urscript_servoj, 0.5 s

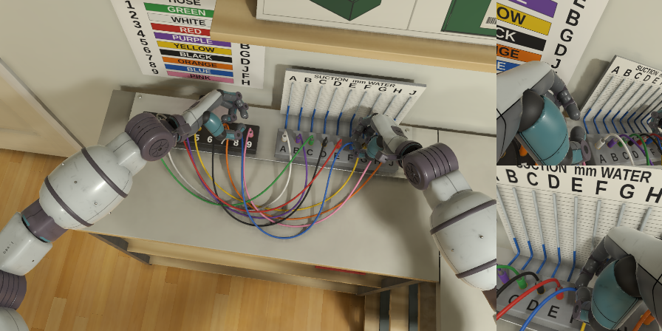R joints 122 47 -89 79 88 -43 41, 953 -203 74, -1 47 -88, 100 2 0, 0, tips 22 50 134, 28 66 136, 9 56 78. L joints 112 45 -75 86 92 -32 54, 935 80 140, 1 -82 -57, -100 -2 1, 3, tips 24 -41 133, 27 -75 135, 9 -54 93. Torso joints 292. Base. Camera 478 -9 1094, 34 6 -94, 16 -99 -1
servoj([2.1277, 0.8179, -1.5500, 1.3875, 1.5398, -0.7528, 0.7177]) # right
rq_move(255) # right
set_thumb([0.022, 0.050, 0.134]) # right
set_index([0.028, 0.066, 0.136]) # right
set_middle([0.009, 0.056, 0.078]) # right
servoj([1.9558, 0.7818, -1.3146, 1.4954, 1.6102, -0.5616, 0.9467]) # left
rq_move(248) # left
set_thumb([0.024, -0.041, 0.133]) # left
set_index([0.027, -0.075, 0.135]) # left
set_middle([0.009, -0.054, 0.093]) # left
set_torso([0.292])
set_base([0.000, 0.000, 0.0000])

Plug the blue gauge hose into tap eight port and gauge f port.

servoj([2.1265, 0.8174, -1.5513, 1.3873, 1.5379, -0.7509, 0.7179]) # right
rq_move(243) # right
set_thumb([0.025, 0.040, 0.133]) # right
set_index([0.027, 0.076, 0.135]) # right
set_middle([0.008, 0.054, 0.092]) # right
servoj([1.9548, 0.7810, -1.3145, 1.4938, 1.6109, -0.5610, 0.9449]) # left
